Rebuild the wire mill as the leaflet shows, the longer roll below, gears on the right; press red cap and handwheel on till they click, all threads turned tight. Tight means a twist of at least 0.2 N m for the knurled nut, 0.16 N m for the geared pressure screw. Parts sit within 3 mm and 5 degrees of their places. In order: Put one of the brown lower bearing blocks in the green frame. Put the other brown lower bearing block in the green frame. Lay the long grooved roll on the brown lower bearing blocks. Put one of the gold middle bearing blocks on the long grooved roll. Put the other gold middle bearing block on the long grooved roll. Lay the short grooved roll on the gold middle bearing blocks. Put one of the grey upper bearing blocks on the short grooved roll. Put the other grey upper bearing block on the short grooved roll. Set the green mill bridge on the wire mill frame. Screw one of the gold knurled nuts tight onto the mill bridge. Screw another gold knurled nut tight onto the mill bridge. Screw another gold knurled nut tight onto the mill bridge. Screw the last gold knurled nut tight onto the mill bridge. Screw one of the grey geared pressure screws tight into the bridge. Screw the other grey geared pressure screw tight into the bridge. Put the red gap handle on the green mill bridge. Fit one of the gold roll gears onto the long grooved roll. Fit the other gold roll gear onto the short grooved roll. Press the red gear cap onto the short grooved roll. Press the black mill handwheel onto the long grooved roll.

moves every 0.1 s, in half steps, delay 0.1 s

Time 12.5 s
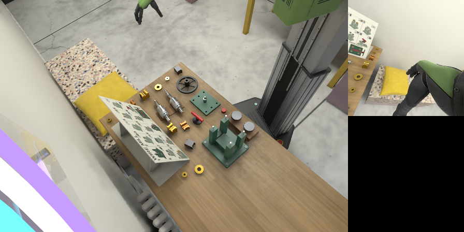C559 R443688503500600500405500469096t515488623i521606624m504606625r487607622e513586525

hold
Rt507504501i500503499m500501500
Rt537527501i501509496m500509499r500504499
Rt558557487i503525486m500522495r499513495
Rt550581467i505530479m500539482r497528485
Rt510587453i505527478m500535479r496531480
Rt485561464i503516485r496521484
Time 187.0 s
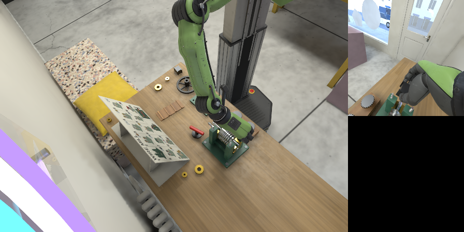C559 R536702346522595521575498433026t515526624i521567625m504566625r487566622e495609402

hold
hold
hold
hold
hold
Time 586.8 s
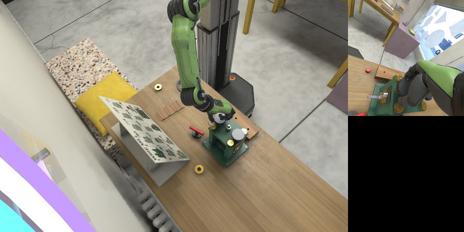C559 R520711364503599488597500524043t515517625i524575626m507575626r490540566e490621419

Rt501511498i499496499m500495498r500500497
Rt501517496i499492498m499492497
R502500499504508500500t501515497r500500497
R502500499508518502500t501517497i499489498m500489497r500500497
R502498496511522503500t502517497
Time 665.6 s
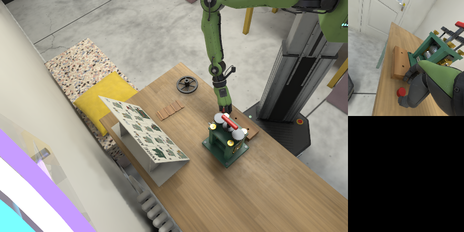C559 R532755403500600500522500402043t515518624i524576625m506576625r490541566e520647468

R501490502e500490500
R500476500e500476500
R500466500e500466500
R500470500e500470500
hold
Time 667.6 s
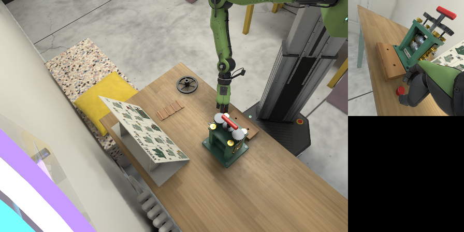C559 R531755404500600500477500403035t515522624i524572625m506572625r490541566e530655480

R500524500500528500500
R502522499500522500500
R503516498500516500500
R502510499
hold
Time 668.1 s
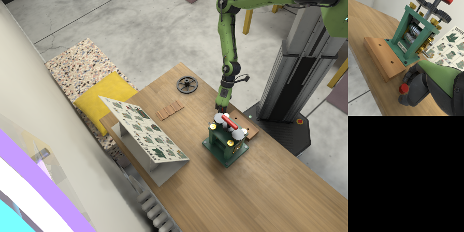C559 R531760404500600500456500410036t515521625i524572625m506572625r490541566e539667484

hold
hold
Rt500509500i500492500m500491500
Rt500513500i500489500m500488500
Rt500513500i500489500m500487500
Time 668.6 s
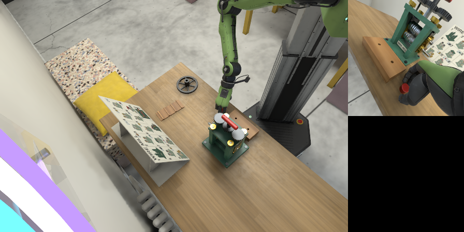C559 R531760404500600500456500410027t515526625i524568625m506567626r490541566e540667484

Rt500505500i500495500m500494500
Rt500505498i500498499m500498498r500500499
R500500500t501515494i499495498m500494496r500500497
Rt502524491i498491497m499490495
Rt503524491i498489496m499489495r500500497
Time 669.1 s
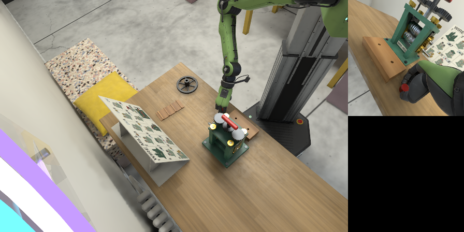C559 R531760404500600500456500410016t515532624i524564625m506562625r490541564e539667484

Ri498488496m499488495r500500497
Ri498487496r500500497
Rt502523492r500500497
Rr500500497
hold
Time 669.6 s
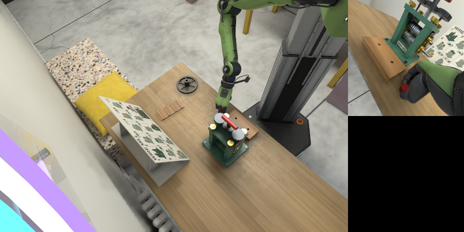C559 R531760404500600500456500410016t515532624i523563625m505561625r490541560e539667484

Rr500501497
hold
R500494500500494500500
R500482500500484500500r500501499
R500472500500472500500
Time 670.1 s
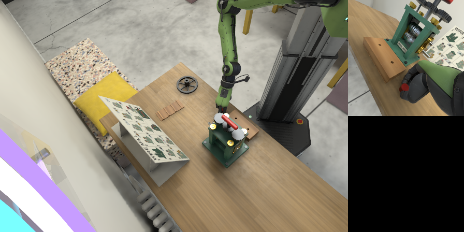C559 R531759404500600500459500409015t515532624i523563625m505561625r490542557e539666484

R500468500500460500500
R500470500500452500500
R500474500500448500500
R490480499500456496500
R472484500498472489500
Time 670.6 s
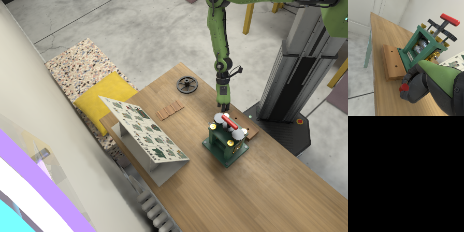C559 R531751404501600500501500400015t515532624i523563625m505561625r490542556e523647474

R452486498495492480500
R437484495493510472500
R437480490489522465500
R445476485485526462500
R458472483482526462500
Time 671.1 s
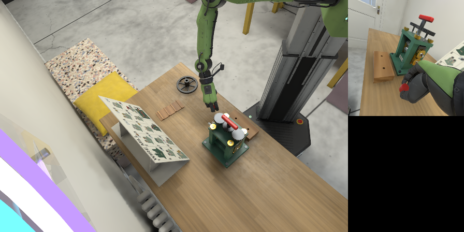C559 R518747402523597492495493400015t515532624i523563625m505561625r490542556e521643469

R470474480478526462500
R480476477476526463500
R486478476474524464500
R488480475472522463500t501523492m501490496r500501500
R488482475470522464500
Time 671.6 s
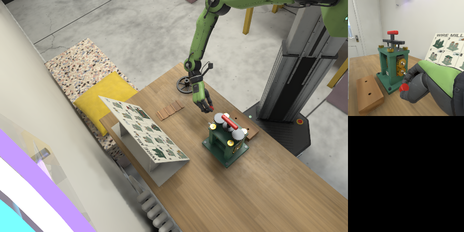C559 R512739395550579464467479408015t515532624i523563625m505561625r490543556e525654472

R486484476472522463500
R484488477472520463500
R483490480472520463500
R483492480473518462500
R486492480472516460500
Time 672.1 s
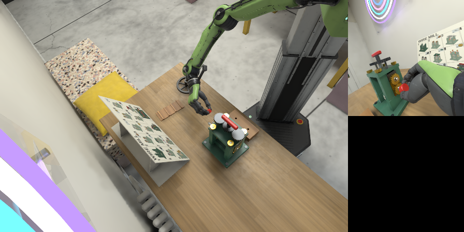C559 R508734388562546436442472423016t514532624i524563625m507562626r490543556e534671469

R489494481474516459500
R494498478473514458500
R501498474473510458500
R507498475476508463500
R506498483485504474500
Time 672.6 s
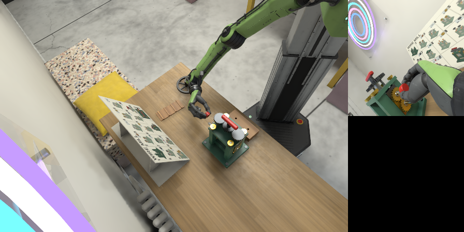C559 R507731382563504422424481438016t514532624i524563625m507562626r490543556e541686455

R505500488491502484500
R502500496
hold
hold
Rt503523492m499489495
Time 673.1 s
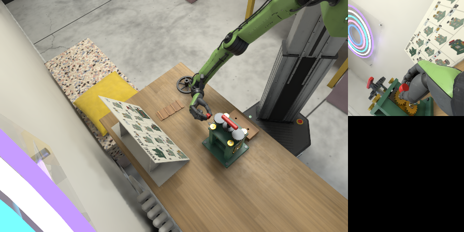C559 R508731380561493421421485440016t514532624i524563625m507562626r490543556e544689448

hold
hold
R498500501
hold
hold
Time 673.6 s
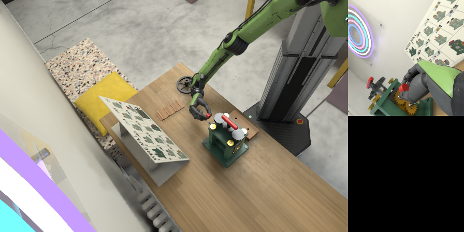C559 R507731380561493421421485440016t515532624i524563625m507562625r490543556e544689448

hold
R500502500
R500512500e498514501
R500520500e500522500
R500518500e500520500
hold
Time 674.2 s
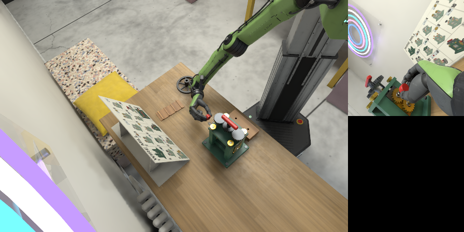C559 R507734380561493421422485440016t515532624i524563625m507562625r490543556e544691448

hold
hold
Rt504523491i498487495
hold
R502500496498500501500
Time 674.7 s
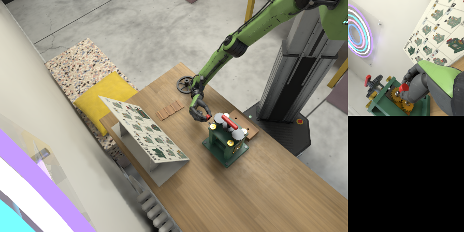C559 R507734380561493421422485440016t515532624i524563625m507561625r490543556e544692448

R507500492497500506500
R511498487496500509500
R513498486496500509500
R511498487495500507500
R508498491497500506500
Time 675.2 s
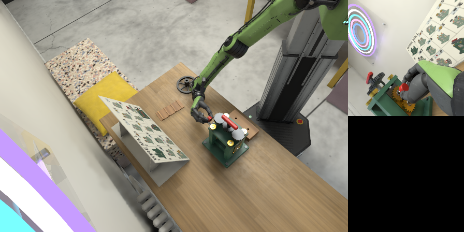C559 R509734377562495421423478441016t516532624i524563625m507561625r490543556e544693447

R505498493498500504500
R506500494
R506500494498500501500
hold
hold
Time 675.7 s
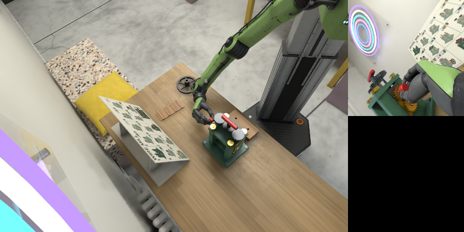C559 R511734376562495422423475441016t516532624i524563625m507561625r490543556e545694446

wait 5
Rt502522492
R502500499
R502502496499500503500
R504502495
R506500494
R506500494498500501500
R506500494
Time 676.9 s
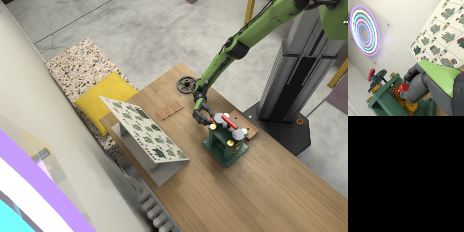C559 R512734375562495421423474441016t516532624i524563625m507561625r490543556e545694446

R506500494499500503500
R506500494
R504500495
R504500495498500501500
hold
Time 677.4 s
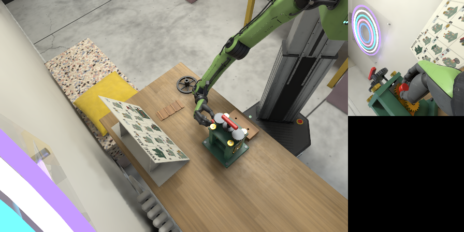C559 R513734373562496421424472442016t516532624i524563625m507561625r490543556e546695446

hold
Rt502525491i498486495m499488495
R502500496t504535484i497481492m499483492
R505500493t504536483i497480492
R507500492i497480492m499482491
R508498491499500503500
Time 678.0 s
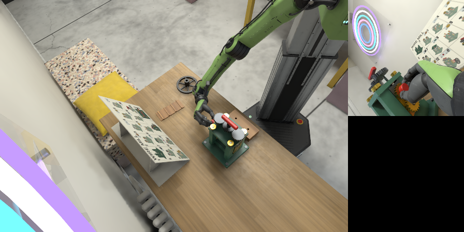C559 R513734373561495421424472442015t515532624i524563625m507561625r490543556e546695446

R511498487
R511498487
R512498489
hold
hold
R502500496500500500500
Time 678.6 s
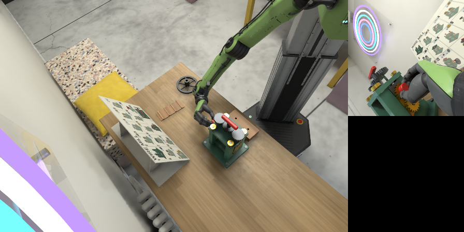C559 R513734373561496421424471442015t516532624i524563625m508561625r490543556e546695446

hold
hold
hold
R499500498500500500500
hold
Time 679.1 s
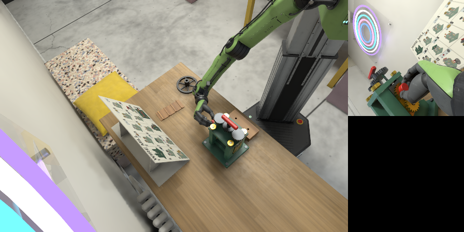C559 R513734373561496421424471442015t516532624i524562625m508561625r490543556e546695446

R501500497
Rt505536482
R500500500
hold
hold
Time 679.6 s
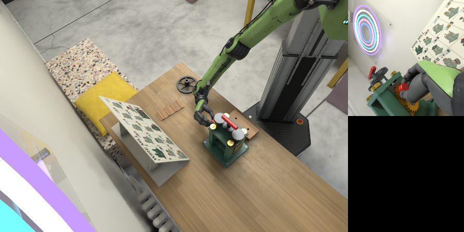C559 R513734373561496421424471442015t516532624i524563625m508561625r490543556e546695446

hold
Rt504533485i497482493m497482491
Rt502516495i498492498m498492497
Rt500499500i499500500m500501500
Rt500498500i499502500m501502500
Rt500497500i500503500m501503500
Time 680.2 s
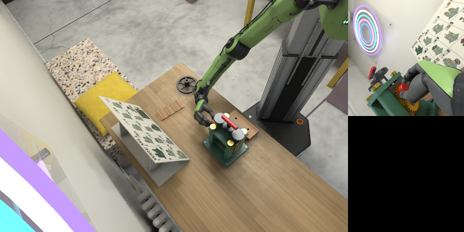C559 R513734373561496421424471442019t516530624i524565625m508563626r490543556e546695446

Rt500497500i500503500m501503500
R500500500t500491500i500509500m499510500r500499503
Rt499492500i500507500r500497506
Ri499504500m498506500r500497507
Rr500498506
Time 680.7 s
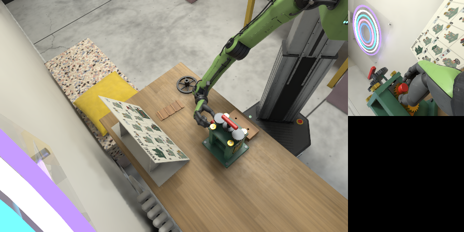C559 R513734373561496421424471442036t516522624i524573625m508573626r490541560e546695446

R502500499r500500504
hold
R500500500
Rr500500501
Rm499500500
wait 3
R490500515502500496500
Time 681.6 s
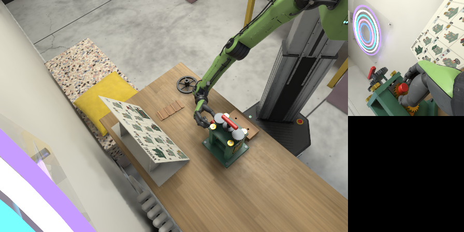C559 R513734373561496421424471442038t515520624i524573625m506573626r490540566e546695446

R477502532507500489500
R461502548515498482500
R455500554519498477500
R463498544516500479500
R477500527512500484500
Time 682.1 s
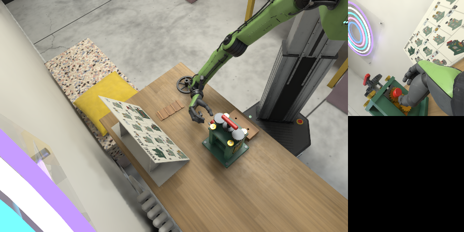C559 R505735382561497421421486440038t515520624i524573625m506573626r490540566e543691449

R491500512
hold
R500500500500500500500
hold
hold
Rt500497501i500505501m500502500r500500501
